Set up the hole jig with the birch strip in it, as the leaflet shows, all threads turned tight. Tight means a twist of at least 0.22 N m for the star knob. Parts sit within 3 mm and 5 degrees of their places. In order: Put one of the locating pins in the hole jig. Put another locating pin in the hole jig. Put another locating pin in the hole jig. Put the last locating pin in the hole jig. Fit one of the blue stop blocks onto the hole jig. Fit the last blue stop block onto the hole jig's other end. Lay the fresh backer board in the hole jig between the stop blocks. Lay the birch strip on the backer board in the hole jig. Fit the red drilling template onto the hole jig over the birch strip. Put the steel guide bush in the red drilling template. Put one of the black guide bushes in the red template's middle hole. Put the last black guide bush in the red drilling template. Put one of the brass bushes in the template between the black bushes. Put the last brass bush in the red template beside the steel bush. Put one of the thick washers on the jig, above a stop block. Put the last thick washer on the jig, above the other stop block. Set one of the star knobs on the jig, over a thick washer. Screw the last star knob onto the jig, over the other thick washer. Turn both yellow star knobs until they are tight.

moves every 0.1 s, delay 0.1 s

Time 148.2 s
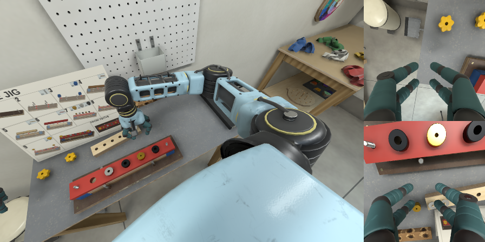C555 R457620321500600499406500466039t518472631i519528631m481527631r481473631e531571337 L364614251500600500580500560020t519518631i519482631m481482631r481518631e388543179

R497523562501536500500e500501499
R498524556501532500500
R498523542501525501500
R499521529501517501500
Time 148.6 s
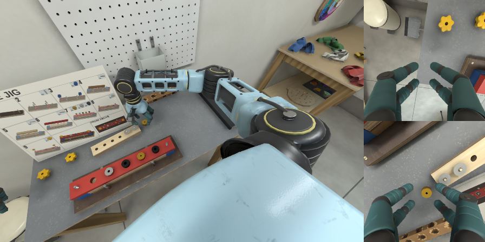C555 R455627340501600499400501505039t518472631i519527631m481527631r481473631e532572337 L364615251500600500580500560020t519518631i519482631m481482631r481518631e388543179

R500514515
R501508507
hold
hold
